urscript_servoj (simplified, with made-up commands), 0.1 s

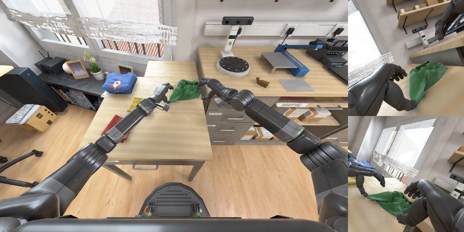R joints 50 48 -55 96 51 -19 24, 609 -152 895, 43 45 -78, 75 31 59, 56, tips 15 11 124, 21 82 125, 4 83 125, -13 83 122, -27 86 109. L joints 43 18 -47 76 10 -18 43, 662 23 821, 51 -42 -74, -75 20 -63, 70, tips 16 -5 124, 21 -89 125, 4 -89 125, -13 -89 122, -28 -91 108. Torso joints 257. Base. Head 0 49. Camera 106 -1 1338, 60 0 -80, 0 -100 0
right: servoj([0.8724, 0.8386, -0.9535, 1.6719, 0.8899, -0.3232, 0.4192])
right: rq_move(105)
right: set_thumb([0.015, 0.011, 0.124])
right: set_index([0.021, 0.082, 0.125])
right: set_middle([0.004, 0.083, 0.125])
right: set_ring([-0.013, 0.083, 0.122])
right: set_little([-0.027, 0.086, 0.109])
left: servoj([0.7457, 0.3186, -0.8206, 1.3255, 0.1666, -0.3145, 0.7458])
left: rq_move(70)
left: set_thumb([0.016, -0.005, 0.124])
left: set_index([0.021, -0.089, 0.125])
left: set_middle([0.004, -0.089, 0.125])
left: set_ring([-0.013, -0.089, 0.122])
left: set_little([-0.028, -0.091, 0.108])
set_torso([0.257])
set_base([0.000, 0.000, 0.0000])
set_head([0.0008, 0.8496])

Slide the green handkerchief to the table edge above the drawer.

right: servoj([0.8572, 0.8335, -0.9458, 1.6773, 0.8682, -0.3178, 0.4215])
right: rq_move(104)
right: set_index([0.021, 0.083, 0.125])
left: servoj([0.7284, 0.3594, -0.8199, 1.3623, 0.1821, -0.3102, 0.7468])
left: rq_move(59)
left: set_thumb([0.014, 0.000, 0.123])
left: set_middle([0.004, -0.090, 0.125])
left: set_ring([-0.013, -0.090, 0.122])
left: set_little([-0.027, -0.092, 0.109])
